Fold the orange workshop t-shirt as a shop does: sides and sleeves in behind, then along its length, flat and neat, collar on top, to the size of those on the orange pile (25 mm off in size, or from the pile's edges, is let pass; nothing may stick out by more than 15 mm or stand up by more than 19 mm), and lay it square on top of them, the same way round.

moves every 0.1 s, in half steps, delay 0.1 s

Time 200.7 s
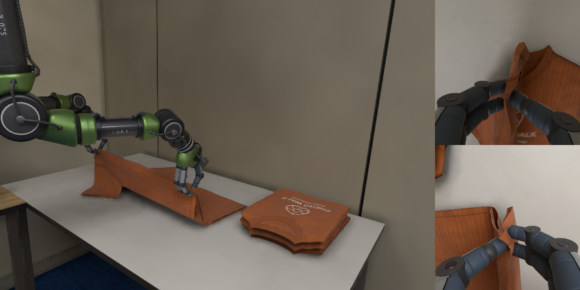C514 R483597477506600506432508427000t500494642i512509644m488508644e395533416 L369597582505600506567492573000t500508643i512491644m488491644e314533490

R528458529504500496500 L526458529504500496500
R529458528 L526458529
R529458528504500497500 L525458530504500497500
R528458529504500497500 L525458530504500497500
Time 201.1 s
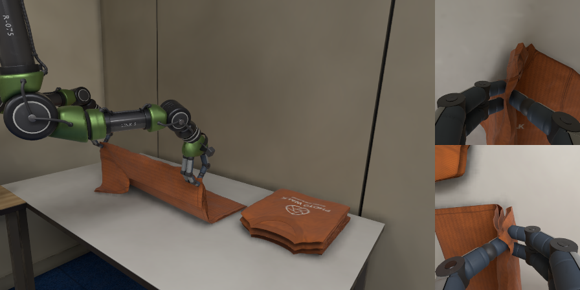C514 R488590482507599508433511427000t500494642i512509644m488508644e399532419 L374590587507599508567489573000t500508643i512491644m488491644e317533494

R528460529504500497500 L527458531504500496500
R530460530504500496500 L527460531
R528460529 L527460531504500497500
R528460529504500497500i500481491 L529460532504500497500
